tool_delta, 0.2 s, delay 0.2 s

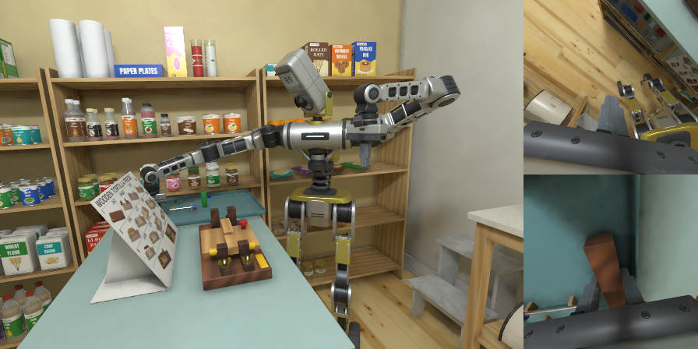R -513 417 1195, -9 96 25, -94 0 -33, 32. L 319 151 847, 0 100 0, -66 0 75, 0. Base. Camera 439, -1 20 98, 100 4 0

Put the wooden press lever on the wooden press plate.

R495500484500500500469 L500500500 B500500500
